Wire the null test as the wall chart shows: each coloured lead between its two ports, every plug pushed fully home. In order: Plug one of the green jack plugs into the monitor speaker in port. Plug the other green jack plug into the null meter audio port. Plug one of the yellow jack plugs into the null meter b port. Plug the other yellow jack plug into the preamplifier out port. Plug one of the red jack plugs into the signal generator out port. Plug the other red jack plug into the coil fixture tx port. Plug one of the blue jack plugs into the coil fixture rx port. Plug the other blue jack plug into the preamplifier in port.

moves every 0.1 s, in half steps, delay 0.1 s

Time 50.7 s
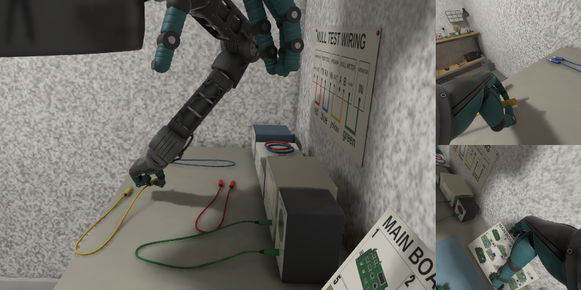C517 R498507343502599486593503536096t515488623i521606624m504606625r487607622e424511288 L456611509518591537590500456004t518469606i519443607m507456565r490458557e516509521

L597482445500556498500t500496498i501506497m500499499
L601492444502556498500t500495498i501507496m500500499r500499499
L602500446502554498500t500495497i501508495
L604506448500554500500
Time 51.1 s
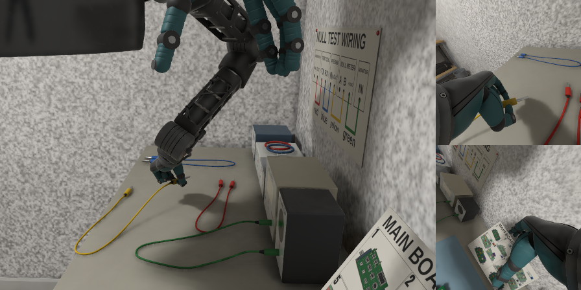C517 R498507343502599486593503536096t515488623i521606624m504606625r487607622e424511288 L479608496533591526563500422003t518467606i518443608m507455563r490457556e520512515

L604510450500554500500e528508466
L605514452500554498500t500498498i501507497
L602522458500554498500t500499498i501506497
L594528470500554500500t499500498
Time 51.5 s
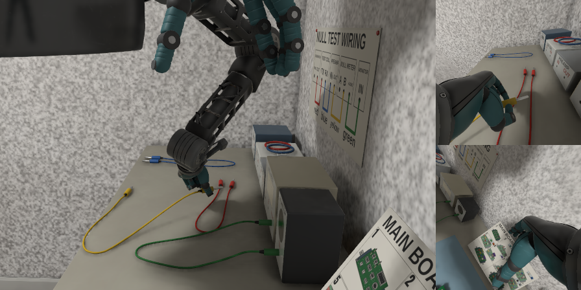C517 R498507343502599486593503536096t515488623i521606624m504606625r487607622e424511288 L498610486540591514533500406003t518467606i518443608m507455563r490457556e526513509

L583532478500550500500t499498498i501507496
L566532485500540498500t500497498
L548526493500526498500t500496498i501508496
L528518499500512500500t500495497i502508496
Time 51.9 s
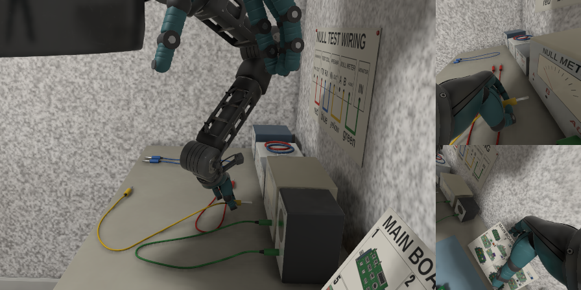C517 R498507343502599486593503536096t515488623i521606624m504606625r487607622e424511288 L515617481543590500500500400003t518467606i518443608m507455563r490457556e528513506

L514510499t500497497i502507496
L506504499t499500498i501505497
Lt499501499i500504498
Lm500500501r500501501
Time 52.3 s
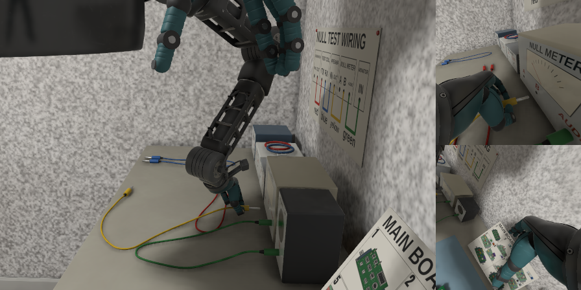C517 R498507343502599486593503536096t515488623i521606624m504606625r487607622e424511288 L517618481542591500499500400004t518468606i519443608m507455563r490457556e528513506

hold
hold
L504502501500498500500
L509502502500496500500
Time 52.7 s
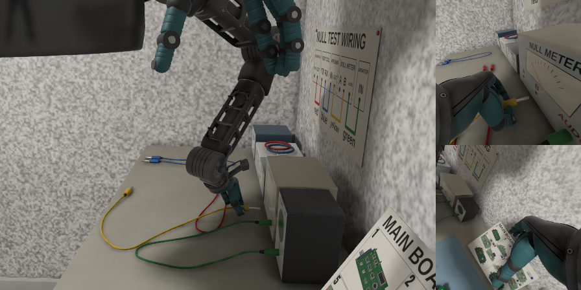C517 R498507343502599486593503536096t515488623i521606624m504606625r487607622e424511288 L517618481542591500499500400005t517469606i519444607m507455564r490458557e528513506

L515502501500494500500
L516500501500492500500
L516500501500492500500
L513500502500494500500
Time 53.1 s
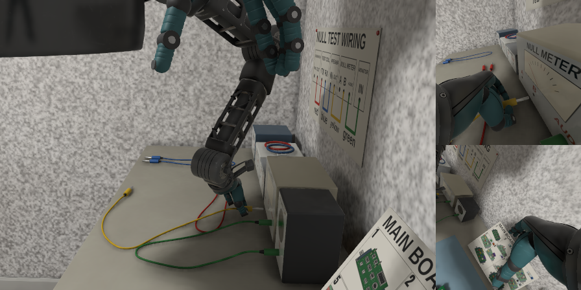C517 R498507343502599486593503536096t515488623i521606624m504606625r487607622e424511288 L520618482542591502504500400005t517469606i519444607m507455564r490458557e528512506

L512500500
L512500500
L510500500
L510500500
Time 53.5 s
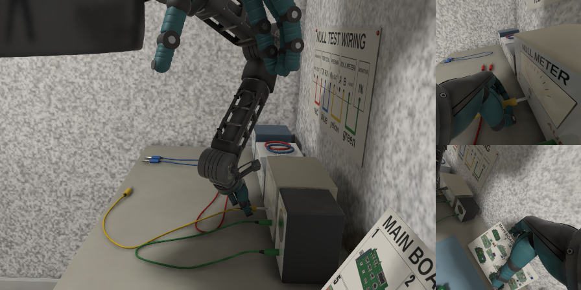C517 R498507343502599486593503536096t515488623i521606624m504606625r487607622e424511288 L523618482542591502506500400005t517469606i519444607m507455564r490458557e529511507

L508498499
L508496499
L504496499
L504496501
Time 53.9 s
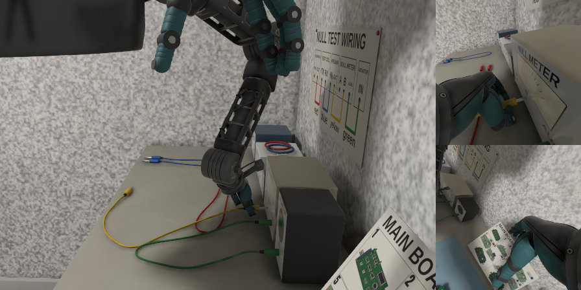C517 R498507343502599486593503536096t515488623i521606624m504606625r487607622e424511288 L524618481542591502506500400005t517469606i519444607m507455564r490458557e529510507

hold
hold
hold
L502500500t501496498i501505497
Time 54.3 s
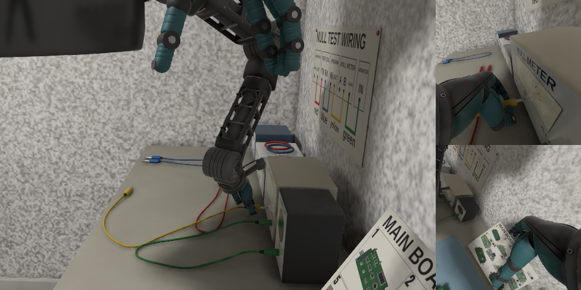C517 R498507343502599486593503536096t515488623i521606624m504606625r487607622e424511288 L524618482542591502506500400005t517469606i519444608m507455564r490458557e529510507

L506500501t501494497i501507496
L510500500
L512500500t501493497i502510496m500500499r500499499
L515500501t501492496i502512495
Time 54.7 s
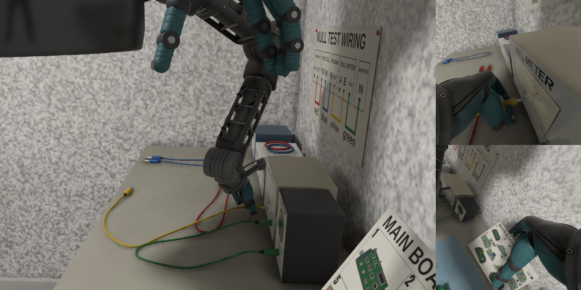C517 R498507343502599486593503536096t515488623i521606624m504606625r487607622e424511288 L525618481542591502505500400003t517467606i518443608m507455564r490458557e529510507

L516498501t502490494i503513493
L518498501t502488493i503515491
L522500500t503486492i504516490
L522500500t503485491i504517489
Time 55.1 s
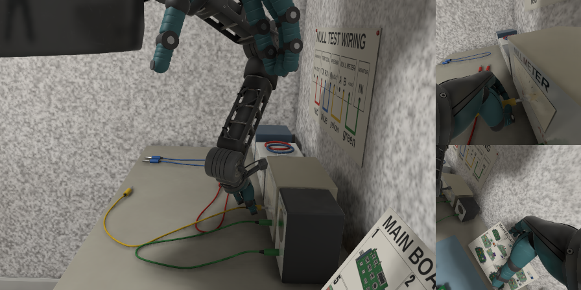C517 R498507343502599486593503536096t515488623i521606624m504606625r487607622e424511288 L527617481542591502505500400003t517467606i518443608m507455563r490457556e529509507

L518498501t503484490i504518488
L522498500
L527498501
L529498501
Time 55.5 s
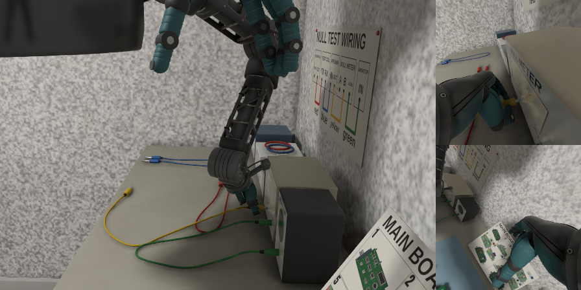C517 R498507343502599486593503536096t515488623i521606624m504606625r487607622e424511288 L527618481542591502505500400002t516466606i518443608m507455563r490457556e530509507

L531498500
L534496498499500496500
L534496498
L536496499
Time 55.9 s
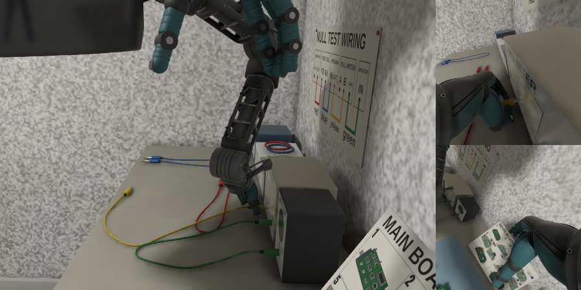C517 R498507343502599486593503536096t515488623i521606624m504606625r487607622e424511288 L530617481542591502505500400002t515466606i518443608m507455563r490457556e530508508

L528498499
L524498497
L524496497501500496500
hold
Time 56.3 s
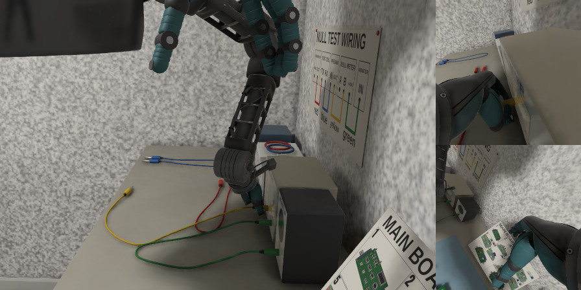C517 R498507343502599486593503536096t515488623i521606624m504606625r487607622e424511288 L530617481542591502506500400002t515466606i518443608m507455563r490457556e530508507

hold
L510498500t503488494i503515492
L500500500t501496498i501505498
L498500500t500501500i500499500
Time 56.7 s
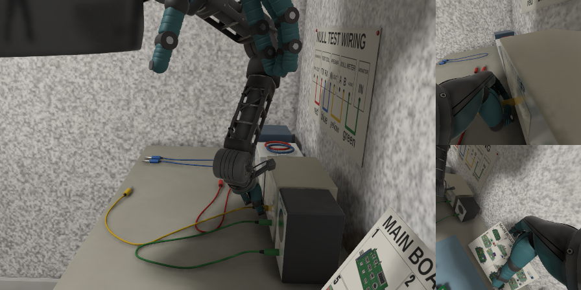C517 R498507343502599486593503536096t515488623i521606624m504606625r487607622e424511288 L530617481544590503506500400002t515466606i518443608m507455563r490457556e530509507

Lt500503500i500497500
L500500500t499505499i499496499
L498496500t500508499i499490499m500501505r500502504
L490488500t501508500m500500506r500503506
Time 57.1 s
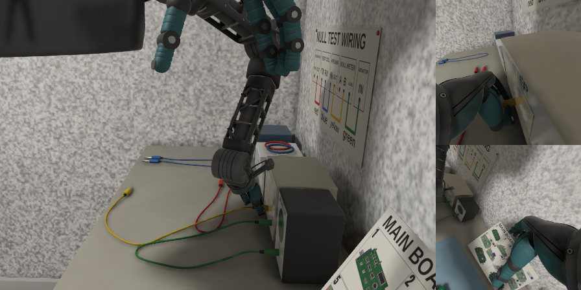C517 R498507343502599486593503536096t515488623i521606624m504606625r487607622e424511288 L530617481544590503505500400011t515472606i518437608m507455564r490457557e530509507

L478480502t502502501i500495500m500500506r500503507
L460474504m499500506r500501506
L440470507500498500500i500501500
L417470512500488500500m500501504
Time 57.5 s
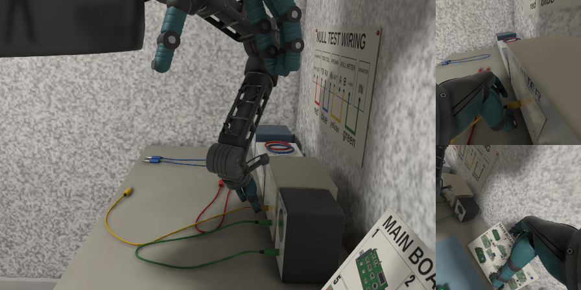C517 R498507343502599486593503536096t515488623i521606624m504606625r487607622e424511288 L524613482544590502505500400016t517474607i518432608m506456572r490460564e528508510

L399472517500478500500r500500501
L392478519500466500500
L390482521500456500500
L388488521500450500500
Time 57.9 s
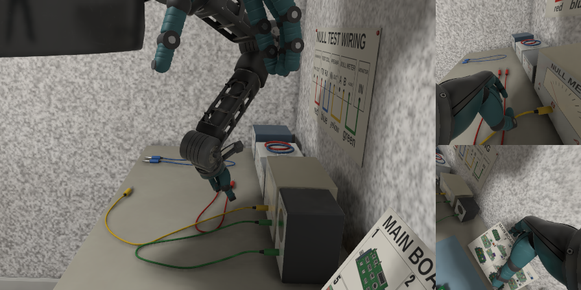C517 R498507343502599486593503536096t515488623i521606624m504606625r487607622e424511288 L501607486542590512528499404014t517474607i517433608m506457574r490460566e525511511

L388492523500450502500
L388496523500450502500
L388498523500450500500
L388500523500450500500
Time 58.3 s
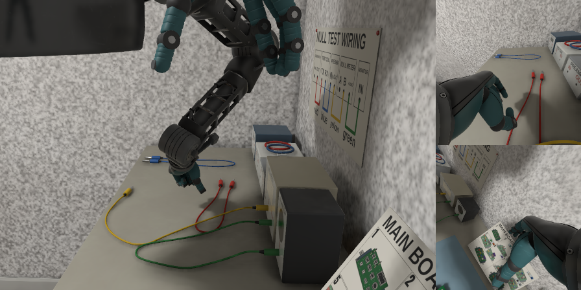C517 R498507343502599486593503536096t515488623i521606624m504606625r487607622e424511288 L478606492535590525560499420014t517474607i517433608m507457574r490460566e520515513

L389502525498452500500
L391504527498452500500
L389506527500450502500e478506514
L391510525500450502500
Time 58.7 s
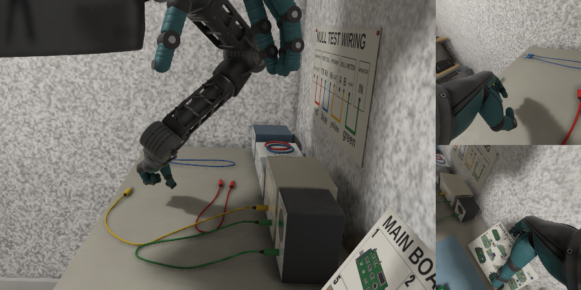C517 R498507343502599486593503536096t515488623i521606624m504606625r487607622e424511288 L454607497525590535584499445014t517474607i517433608m507457574r490460566e515517516

L397514524498452502500
L411518523498452500500
L432522519498452500500
L457526510498458500500
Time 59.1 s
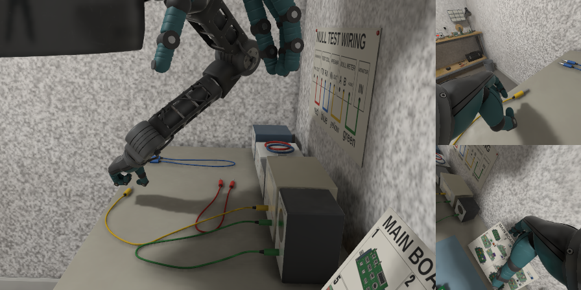C517 R498507343502599486593503536096t515488623i521606624m504606625r487607622e424511288 L437610502513590541596499472014t517474607i517433608m507457574r490460566e510518519

L477526506498468500500
L492518501
L498506500500494502500
hold
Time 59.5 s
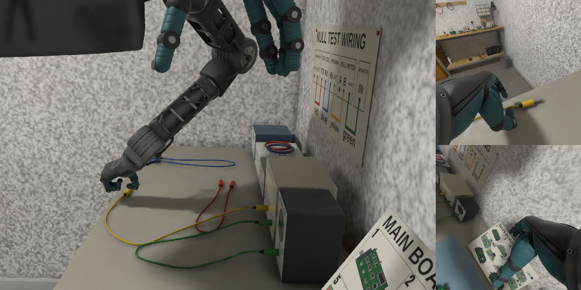C517 R498507343502599486593503536096t515488623i521606624m504606625r487607622e424511288 L432614503505591542600499491014t517474607i517433608m507457574r490460566e509517521

L502500502500500500500
hold
L500500500
hold
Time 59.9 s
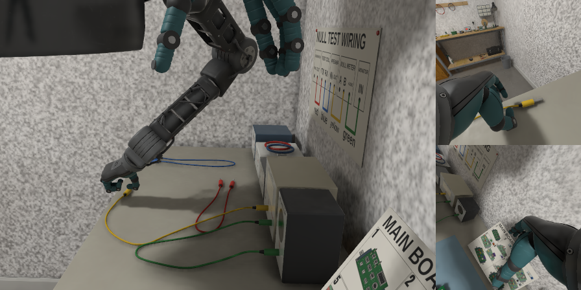C517 R498507343502599486593503536096t515488623i521606624m504606625r487607622e424511288 L432614503505591542600499491014t517474607i517433608m507457574r490460566e509517521

hold
L499504518500502500500
L499512537500504500500
L498524553500508502500
L500534555500508502500
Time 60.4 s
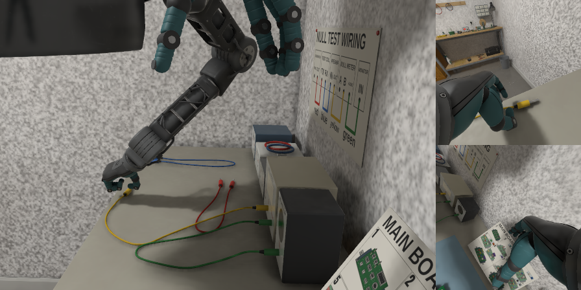C517 R498507343502599486593503536096t515488623i521606624m504606625r487607622e424511288 L432618511506591542599500487014t517474607i517433608m506457574r490460566e508516521

L500540541500508502500
L501538524500506500500
L500530508
L501518504
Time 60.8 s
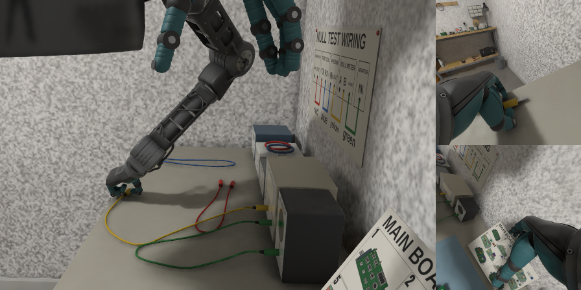C517 R498507343502599486593503536096t515488623i521606624m504606625r487607622e424511288 L432625515507591542599500484014t517474607i517433608m506457574r490460566e507519520

hold
hold
hold
Lt500495500i500505500
hold
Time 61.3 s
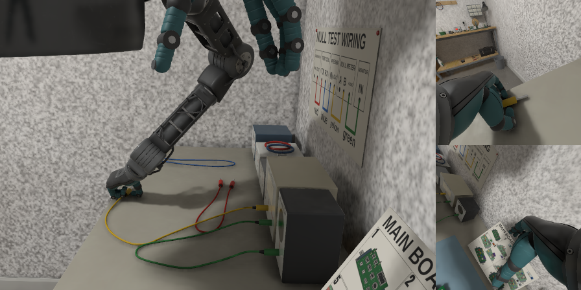C517 R498507343502599486593503536096t515488623i521606624m504606625r487607622e424511288 L432625515507591542599500484013t517473607i517434608m507457574r490460566e506520520

Li500505500
Lt500498500i501505500
Li501505500
Lt500498500i501505500
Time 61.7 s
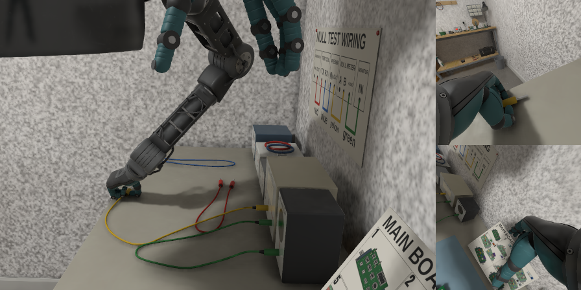C517 R498507343502599486593503536096t515488623i521606624m504606625r487607622e424511288 L432625515507591542599500484005t517469607i519441608m507457574r490460566e506520520

Lt500497500i500501500
Lt500498499i500503499m500500499
Lt501494497i501507497m500500497r500500497
Lt501491496i502510495
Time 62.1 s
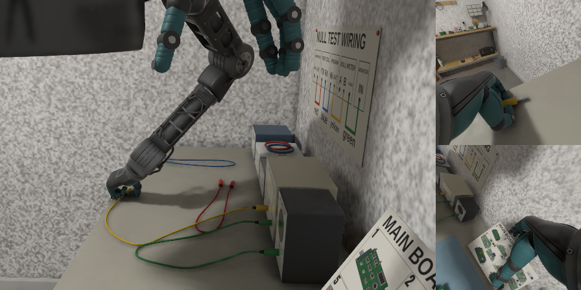C517 R498507343502599486593503536096t515488623i521606624m504606625r487607622e424511288 L432625515507591542599500484003t518467606i519442608m507457572r490460564e506520520

Lt501491496m500500497r500500497
Lm500500497r500500497
Li501509495m500500497
Lm500500497r500500497
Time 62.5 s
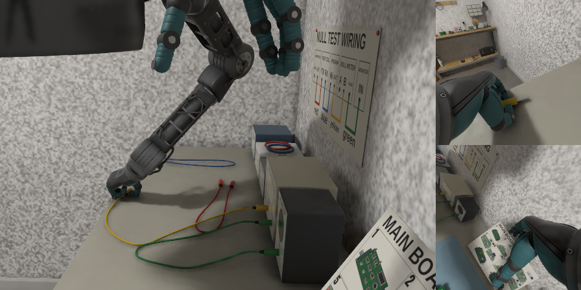C517 R498507343502599486593503536096t515488623i521606624m504606625r487607622e424511288 L432625515507591542599500484002t518467606i519443608m507457569r490460561e506520520

hold
L500494500m500500497r500499497
L502484500
L508468500500506500500m500500497r500499498
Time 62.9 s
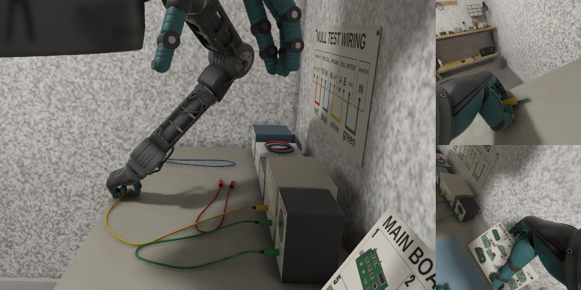C517 R498507343502599486593503536096t515488623i521606624m504606625r487607622e424511288 L432624515507591542599500484002t518467606i518443608m507457566r490459558e507519520

L519454503500516500500
L537446503500530500500m500499498r500499499
L562446506500540500500
L585454506500546500500
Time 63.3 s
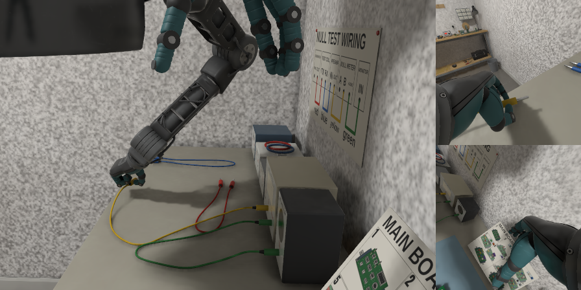C517 R498507343502599486593503536096t515488623i521606624m504606625r487607622e424511288 L440614516514591539594500466002t518467606i518443608m507456563r490458556e510513523

L600466510500550500500
L605478508500550500500
L610488510500550500500
L612496509500548500500
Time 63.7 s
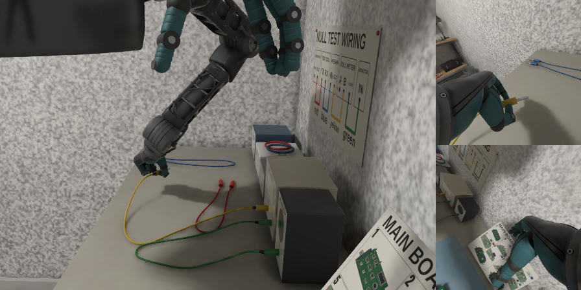C517 R498507343502599486593503536096t515488623i521606624m504606625r487607622e424511288 L464608517528591531574500432003t518467606i518443608m507456563r490458556e515505524

L610500510500548500500
L610504510500550498500
L610508510500550498500
L610514510500550498500
